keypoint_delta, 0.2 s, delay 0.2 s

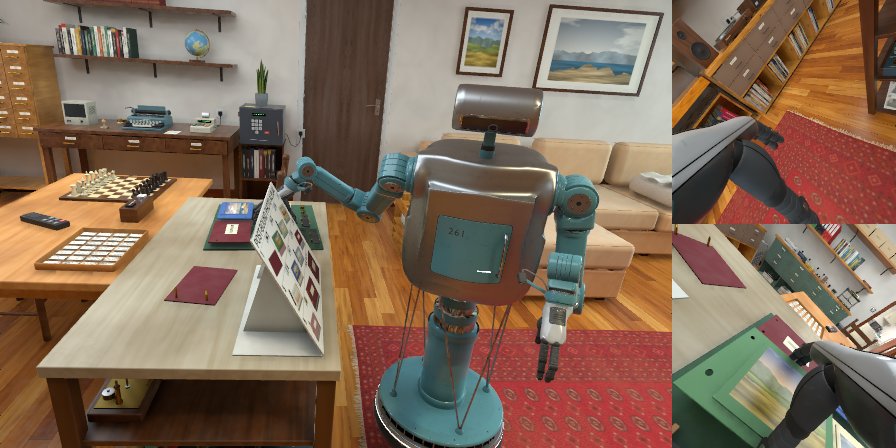R -183 536 1381, -1 100 0, -99 -1 -15, 96, tips 15 -24 117, 21 117 116, 4 115 121. L 529 629 831, 5 99 16, 30 -17 94, 96, tips 15 12 123, 21 -106 124, 4 -106 125. Base. Camera 1388, 2 36 93, 100 -6 0

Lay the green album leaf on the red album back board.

R500500500t500506503i500496501m500496501 L500500500 B508465506
